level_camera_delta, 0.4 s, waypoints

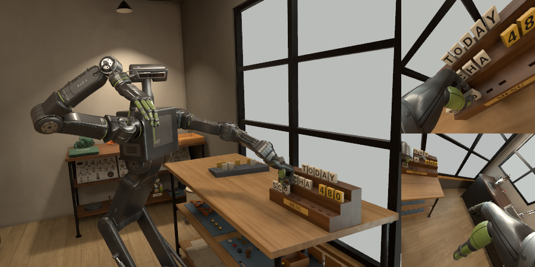R -205 101 989, 0 100 0, 88 0 -48, 96, tips 15 -12 123, 21 106 124, 4 106 125, -13 107 122, -28 104 102. L 374 463 1303, 6 99 10, -92 9 -39, 0, tips 15 -36 124, 16 -58 125, 7 -45 63, -10 -42 56, -22 -42 51. Base. Camera 566, -1 15 99, 100 6 0

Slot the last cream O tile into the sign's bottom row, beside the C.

R501500500t500500500 L500510501500500500501t501486495i502514495m500500500r500500500l501501501 B500500500
